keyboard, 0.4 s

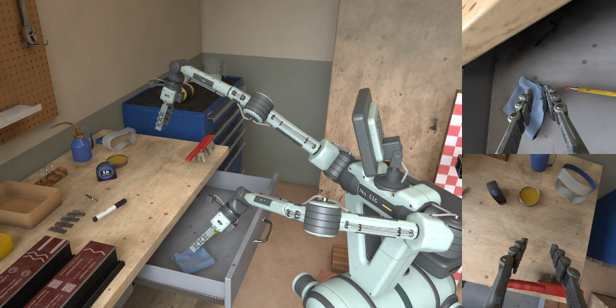R -270 599 1492, -33 94 9, 26 -1 97, 50. L -115 888 1105, -66 75 -4, 28 29 91, 26. Camera 926, 0 44 90, 100 0 0

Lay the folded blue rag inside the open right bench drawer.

L> d2 r1 w7 k1
